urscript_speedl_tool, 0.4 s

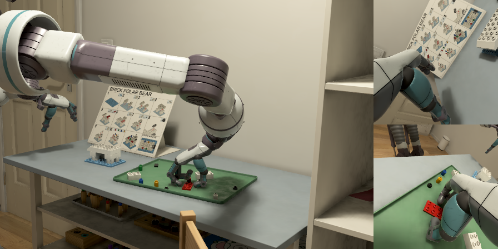R 17 563 1643, 0 100 0, -98 0 19, 24, tips 24 27 133, 25 89 135, 9 54 93. L -540 425 2050, -11 88 47, -75 24 -62, 119, tips 22 14 152, 30 -130 154, 6 -130 154. Camera 567, 1 20 98, 100 -3 0

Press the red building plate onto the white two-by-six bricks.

speedl(in_tool([0.000, 0.000, 0.000, 0.00, 0.00, 0.00]), a=5) # right
rq_move(219) # right
set_thumb([0.000, 0.012, 0.000]) # right
set_index([0.003, -0.016, -0.001]) # right
set_middle([0.000, 0.000, 0.000]) # right
speedl(in_tool([0.000, 0.000, 0.000, 0.00, 0.00, 0.00]), a=5) # left
rq_move(0) # left
set_thumb([0.000, 0.000, 0.000]) # left
set_index([0.000, 0.000, 0.000]) # left
set_middle([0.000, 0.000, 0.000]) # left
